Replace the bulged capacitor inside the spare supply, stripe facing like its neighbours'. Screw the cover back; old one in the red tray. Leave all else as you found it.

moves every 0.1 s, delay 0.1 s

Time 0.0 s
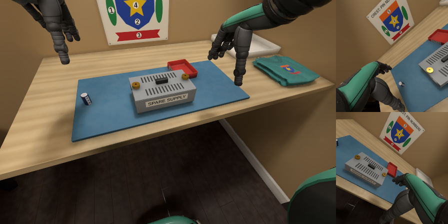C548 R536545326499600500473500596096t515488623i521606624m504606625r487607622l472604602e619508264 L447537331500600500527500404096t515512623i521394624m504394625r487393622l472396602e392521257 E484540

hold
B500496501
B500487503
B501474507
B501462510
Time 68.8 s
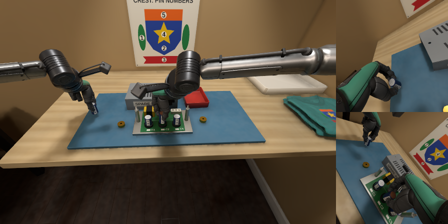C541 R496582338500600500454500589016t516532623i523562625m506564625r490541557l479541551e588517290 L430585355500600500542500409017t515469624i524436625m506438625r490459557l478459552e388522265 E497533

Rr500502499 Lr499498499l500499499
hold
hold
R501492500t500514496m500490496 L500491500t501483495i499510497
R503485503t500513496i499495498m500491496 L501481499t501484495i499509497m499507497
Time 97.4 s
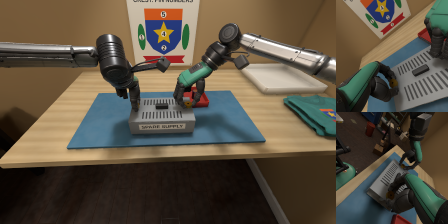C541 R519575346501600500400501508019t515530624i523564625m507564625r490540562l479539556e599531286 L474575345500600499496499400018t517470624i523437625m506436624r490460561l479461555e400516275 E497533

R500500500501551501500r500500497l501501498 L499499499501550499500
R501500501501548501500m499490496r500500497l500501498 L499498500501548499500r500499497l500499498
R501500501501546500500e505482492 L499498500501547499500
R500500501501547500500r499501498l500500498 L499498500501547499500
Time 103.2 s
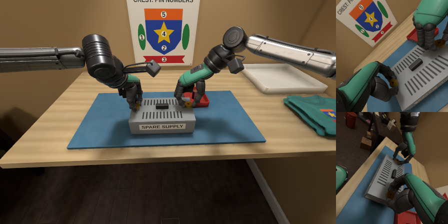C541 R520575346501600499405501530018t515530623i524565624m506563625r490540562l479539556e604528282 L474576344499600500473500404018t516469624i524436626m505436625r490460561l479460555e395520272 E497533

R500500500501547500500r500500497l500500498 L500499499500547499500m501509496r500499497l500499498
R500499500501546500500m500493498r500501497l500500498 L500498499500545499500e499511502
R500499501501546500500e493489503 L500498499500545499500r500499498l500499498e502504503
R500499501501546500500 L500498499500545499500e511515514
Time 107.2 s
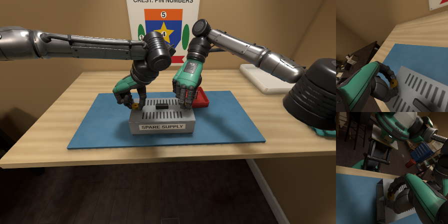C541 R519575346500600500450499413019t515530624i523563624m507564625r490540563l479539557e569534299 L474576344500600500588500453020t515471624i523436625m507437624r490460563l479461557e424514288 E497533

R500500500501523500500i500495499m499491497l501500498 L499499499500524500500t501490498l501499498
R500500500501537500500t501514496r500500497l500500498e541502489 L499500499500537500500t501489497i499505499m500504498r500500497l500500498e470497486
R500500500500548500500t501515496i499494499l500500498 L500500499500547499500t500488497i499506499m500505498l500500498
R500500500500554500500i499494498r500501497l500500498e553499477 L500500499500553499500t500487496i499507498m500506498r500499497l500500498e456504477
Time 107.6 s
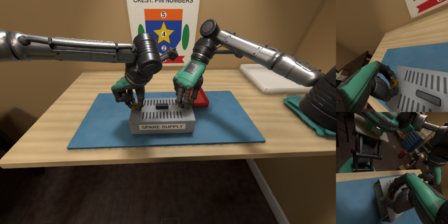C541 R519575346501600500420501441018t516530624i524563625m506564625r490540560l479540554e585535295 L474576344500600500562500422019t516470624i524435625m506438624r490460560l479460554e413514283 E497533

R500501500501556500500l500501498 L500500499500556499500t500486496i499509498m500507498l500499498
R501501501501556500500 L500500499501556500500t500485496r500499498e462513475
R501501501501553501500t500515496r500501498e532487476 L501500499501553499500t500486496i499509497r500499499l500499499
R501501501501550501500 L501499499500550499500i499510497m500508497l500499499
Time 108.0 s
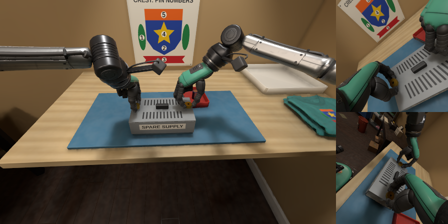C541 R519574346501600499402501518018t516530624i524563624m506564625r490541558l478541552e602531284 L474575344499600500486500401018t516469624i524435626m506437625r490459557l478459552e397518273 E497533

R501501501501548500500r500501499l500501499 L501499499500548499500r499499499
R501501501501547500500 L501499499500546499500
R501501502501547500500t499515495r499502499 L501499499500546499500
R501501502501548500500e491495507 L501499499500547499500
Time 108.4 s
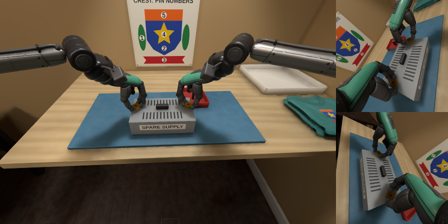C541 R519575346500600500436500577018t516530624i524562624m506563625r490542556l478542551e605525281 L474576345499600500426499433018t515469624i524435625m507437625r490458556l478458551e394526272 E497533

R501501501501550499500 L501499499500549499500
R501501501501553499500 L501499499500553500500
R501500501501556499500e463490523 L501499499499556500500
R501500501501557499500e454484523 L501499499499557500500
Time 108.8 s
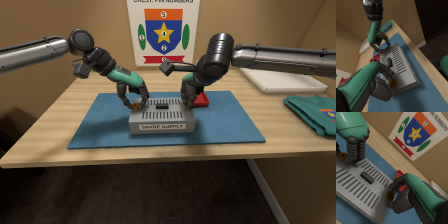C541 R519575346499600500505500600018t515529624i524562624m506563625r490543556l478542551e595522288 L474576345499600501400499502018t515469624i524436625m507437625r490458556l478458551e404533282 E497533

R501500501500556499500 L501499499500556500500
R501500500500553499500e453491517 L501499498501552500500
R500500499500545499500t501512497i499498499m500495498e457485510 L500499499500544501500t502490497i499506498m499506497r500499500e547495516
R500499499500525499500t501503500i500499500m500498500 L500498499500524501500t501497499i500501499m500501499r500499500
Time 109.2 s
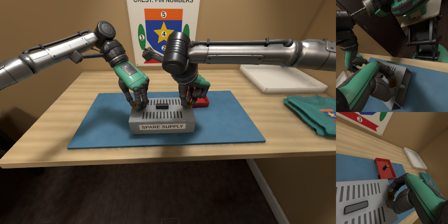C541 R519575346499600500574500567018t514529624i523561624m506563625r490543556l478542551e576516294 L474576344501600500431501572018t514471624i524437625m507438625r490458556l478458551e425533292 E497533

R500499499499502499500t501499500i500501500m500501500 L500498499500501501500t500500499i500499500m500499500r500501500
R501500499499480499500t501499500i500501500e514495494 L499499498500480501500t499501500i500498500m501498500r500501500
R501500499500465499500t501498500i500502500m500502500 L499499499500465500500t500501500i500498500m500497500
R501500499500454500500t500498500i500503500m500503500 L499499499500453500500t500501500i500497500m500497500
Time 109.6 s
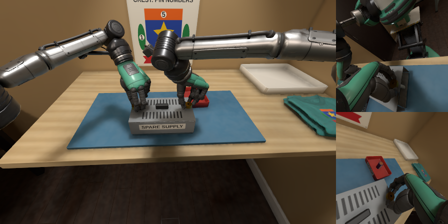C541 R519576347500600500570500571022t515526624i523562624m506564625r490543556l478542551e580515293 L474576344500600500426500568023t514473624i524435625m507436625r490458556l478458551e419533290 E497533

R501501499499447500500t499497499i500504500m500504500e546505481 L500500499499446500500t501504500i500495500m500494500r500500502l500501501e448499473
R501500500499443500500t499497499i500502500 L500499499500443499500m500494500r500501504l501502503
R501499499499444500500t500498500i500503501m500503500r500499502l500499501 L500499499500444499500m500496500l501502505
R501499499499447500500i500503501r500498506l501498505e533513480 L500499499500447498500m500499500r500501506l500500504e469486472
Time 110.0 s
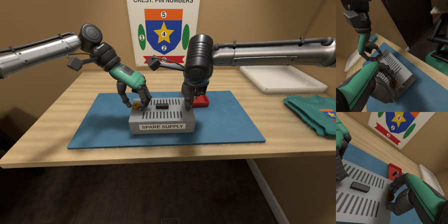C541 R519575346501600499500501600029t514523624i523566624m506568625r490543556l478542551e598518284 L474576344498600500400498496032t515476624i524430625m507429625r490459559l478460553e399531278 E497533

R501500499500451500500i500503501r500499504l500499504 L501500498500451499500m500501500l500500502
R501499500500453501500i500502500r501497504l501498504 L501500498500453499500r500500504l500500502
R501500500499454501500i500502500r501498504l501499504 L501500499500455499500r500500502
R500499501499453501500l501499504 L500500500500455500500r500500502l500500502
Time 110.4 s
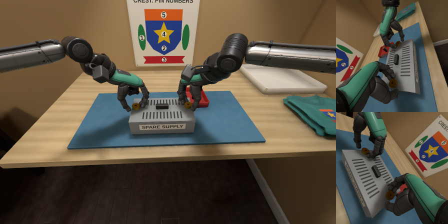C541 R519575346501600500434501575032t515523624i523569625m506570625r490540561l478539556e605525280 L474576344500600499428499431032t515477624i524429625m507429625r490460564l478460557e393524271 E497533

R499499501499452501500r500500502e492529512 L500500500500453500500e509489506
R499499500499451501500r499500502 L501500500500451500500
R501501500499448500500l500500501 L500500501500448500500l501500501
R500499500500445501500 L500499501500445500500
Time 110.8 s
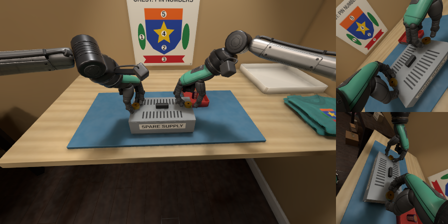C541 R519575346501600500401501514032t515523624i523570625m506570625r490539565l479539559e599534287 L474575344500600500490500401032t515477624i524429625m507429625r490460566l478460558e399519276 E497533

R499499500499443501500r500501501 L500500501499443501500e542488527
R499499500499444500500t500502500i500499500m500498500e446496525 L500500500499444501500t500499500i499501500m500502500l500501501e548487526
R499499500500447500500t500505500i500496500m500495500 L500499500499446501500t500496500i499504500m500505500
R500499500500452499500 L500500500499452501500e541499518
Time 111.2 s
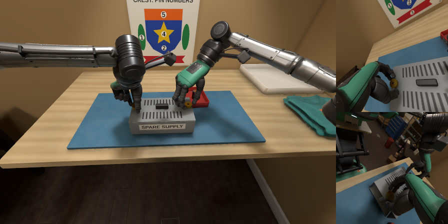C541 R519575346499600500422499437031t515524624i523570625m506569625r490540566l479539560e578535297 L474576344501600501566500425031t515476624i524430625m507430625r490460566l479461560e417515286 E497533

R500499500500472499500t500504500i500496500m500495500 L501500499499472501500t500496500i500504500m500505500
R500499499500495499500t500504500i500496500 L501500498499495500500t500501500i500504500m500504500
R501500499501517498500t500504500i500496500 L501500498499516500500t500502500
R501500500501532498500t501502499i500501500e535501491 L500499499500532500500t500499500i500499500
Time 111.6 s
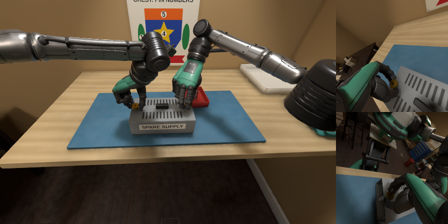C541 R519575346499600499444499417021t514528624i523565625m506564625r490540566l479539560e573534298 L474576344500600500585500447024t515474624i523435625m507436625r490460566l478461560e421515287 E497533

R501500500501545499500t502507498i500499499m500497498r500500498l500501498 L500500499500545500500t501491498i500502499m500503498r500500498l501499498
R501500499501553500500t503512497i499496499m500494498r500500497l501500497e555500478 L500500498500553500500t502484496i499505498m499506497r500500497l501500497e457502477
R501500499501556500500t503515496i499493498m500492497l501501497 L501499498501555499500t501484496i499507498m499507497l501500497
R500500499501557500500r500500497l501501497 L501498498501556499500r500500497l501500497
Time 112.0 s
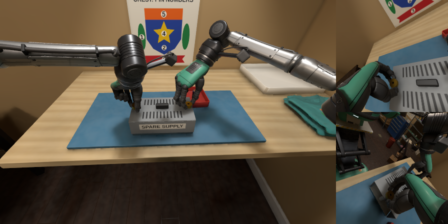C541 R520575346501600500404501471019t514530624i523565625m506563625r490540564l479539557e594534290 L474576344499600499532500405019t516470623i523435625m506438624r490460564l479461558e404517279 E497533

R500500499501555501500t503515496i499492498m500491497r500500497e537490474 L501498499500554499500i499509498m500507498r500500497e468513477
R500500499501552501500l500500498 L501498499500551499500t501489497m500508497l500500498
R500500499501549501500r500500497l500500498 L501498499501548499500r500500497l500500498
R500500500502547500500t502516495l500500498e508482490 L501498498501546499500l500500498
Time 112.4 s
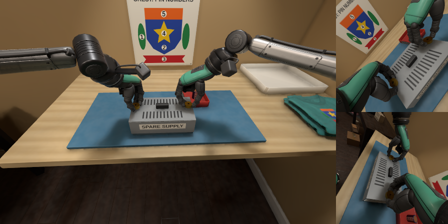C541 R520575346501600499412501547018t515530624i524564625m506562625r490540561l479540555e605529281 L474576344499600499456499410018t515469623i523435625m506437625r490460561l479461555e394522271 E497533

R500500500502546500500 L501498498500545499500
R500500500501546500500m500494497r500501498l500501498e494493505 L502497498500546499500r500499498l500499498e506521510
R500499500501547500500 L501497498500547499500
R499499500501550500500 L501498498499550500500
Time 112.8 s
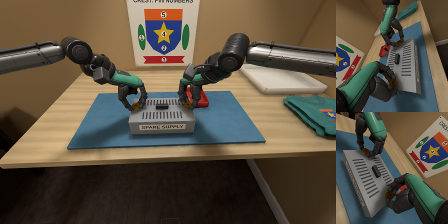C541 R519575346500600499461501592018t515529624i523563625m506561625r490541558l478541552e603525282 L474576344499600501409500458018t514469624i523435625m506437625r490460558l479460553e396531275 E497533

R499499501502554500500r500501499l500501499 L501497498499554500500t502488496r500499499l500499499
R499499501501556499500e456486524 L501497498499556500500
R499499501501557499500 L501498498499557500500e550499530
R498498501501554499500t504517495i499495498m499494498r499501499e450491520 L501498498499555500500r499499499l500499499
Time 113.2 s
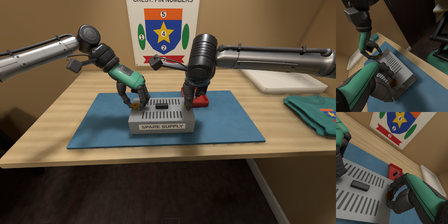C541 R519575346499600499538501593018t513529624i523563625m507561624r490542557l478542551e587521292 L474577345500600501406499534018t514470624i523435625m506438625r490459557l478459551e412534287 E497533

R498498500501550499500t504516496i499496499e452487514 L500497498499550500500t502488497i499507498m500506497
R499498501501533499500t502507498i500498499m500497499r500501500e466485507 L500497498499533501500t501494499i500503499m500503499r500499500
R499498501500510499500t500499500i501500500m501500500r501499501 L500497498500510501500t500499500i500499500m500499500r501501501l500501501
R499498501500487499500t501499500i500501500m501501499 L499498498500487500500t500500499i500498500m500498500
